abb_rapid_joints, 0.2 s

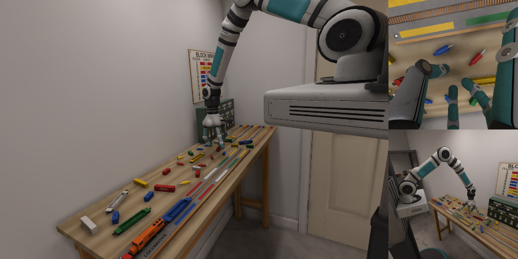R joints 2 49 100 3 32 -52, 590 -8 62, -2 3 -100, 68 73 1, 31, tips 0 -24 147, 109 -35 132, 14 19 147, -14 19 146, -111 -36 131. Torso joints 822. Base. Camera -109 619 370, 78 -57 -24, -60 -79 -9
MoveAbsJ [1.8,49.0,100.1,3.1,32.0,-51.6], vmax, fine, tool0;
g_MoveTo 30.9;
Set_thumb [0.0,-23.6,146.8];
Set_index [109.5,-35.5,132.3];
Set_middle [13.6,19.0,146.6];
Set_ring [-13.8,18.8,146.5];
Set_little [-110.9,-36.1,131.0];
Set_torso [821.9];
Set_base [0.0,0.0,0.0];

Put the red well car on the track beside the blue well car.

MoveAbsJ [6.0,52.7,93.7,0.5,34.1,-41.1], vmax, fine, tool0;
g_MoveTo 31.2;
Set_thumb [0.0,-23.8,146.8];
Set_index [112.8,-36.5,128.9];
Set_middle [13.9,19.2,146.8];
Set_ring [-13.6,19.3,146.6];
Set_little [-112.9,-36.9,128.9];
Set_base [0.0,-0.1,0.0];
